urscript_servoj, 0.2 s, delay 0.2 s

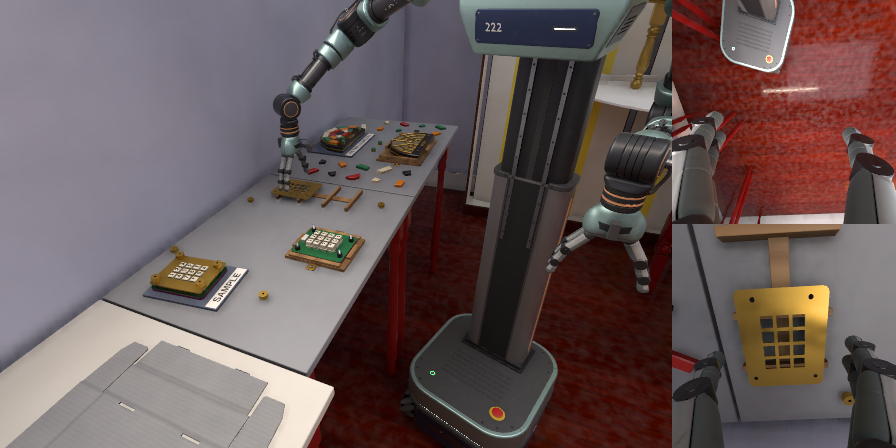R joints -34 66 74 78 -51 -38, 240 -638 58, 0 0 -100, 95 32 0, 126, tips 0 -75 145, 12 74 147, -12 74 147. L joints -28 5 128 4 -99 -75, 262 249 116, 0 0 -100, -21 98 0, 126, tips 0 75 145, 12 -74 147, -12 -74 147. Torso joints 924. Base. Camera 1011 319 621, -60 -60 -53, -68 73 -6
servoj([-0.5930, 1.1477, 1.2850, 1.3556, -0.8830, -0.6626]) # right
rq_move(0) # right
set_thumb([0.000, -0.075, 0.145]) # right
set_index([0.012, 0.074, 0.147]) # right
set_middle([-0.012, 0.074, 0.147]) # right
servoj([-0.4899, 0.0804, 2.2278, 0.0702, -1.7360, -1.3077]) # left
rq_move(0) # left
set_thumb([0.000, 0.075, 0.145]) # left
set_index([0.012, -0.074, 0.147]) # left
set_middle([-0.012, -0.074, 0.147]) # left
set_torso([0.924])
set_base([0.000, 0.000, 0.0000])

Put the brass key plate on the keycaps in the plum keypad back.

servoj([-0.5714, 1.1227, 1.2712, 1.3323, -0.8932, -0.6722]) # right
set_base([0.000, 0.000, 0.0002])
